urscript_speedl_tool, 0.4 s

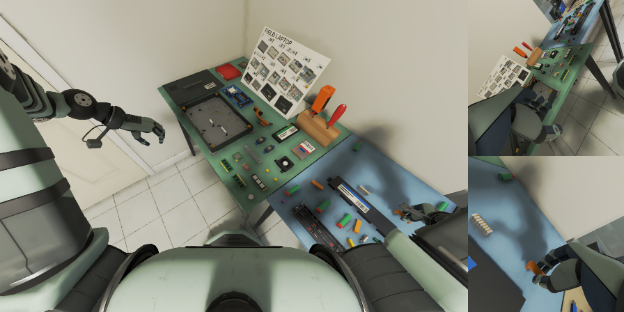R 587 561 105, 0 100 1, 82 -1 58, 10, tips 12 28 105, 20 50 105, 5 50 106, -8 36 47. L -275 428 323, 0 100 0, -94 0 -35, 30, tips 12 -18 104, 18 -61 105, 3 -61 105, -10 -61 102. Base. Head 0 58. Camera 607, 0 85 53, 100 0 0

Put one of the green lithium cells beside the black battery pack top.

speedl(in_tool([-0.003, 0.000, 0.041, 0.01, -0.07, 0.11]), a=5) # right
rq_move(255) # right
set_thumb([0.000, 0.000, 0.000]) # right
set_index([0.000, 0.000, 0.000]) # right
set_middle([0.000, 0.000, 0.000]) # right
set_ring([0.000, 0.000, 0.000]) # right
speedl(in_tool([0.000, 0.000, 0.000, 0.00, 0.00, 0.00]), a=5) # left
rq_move(158) # left
set_thumb([0.000, 0.000, 0.000]) # left
set_index([0.000, 0.000, 0.000]) # left
set_middle([0.000, 0.000, 0.000]) # left
set_ring([0.000, 0.000, 0.000]) # left
set_base([0.000, 0.000, 0.000])
set_head([0.00, 0.00])
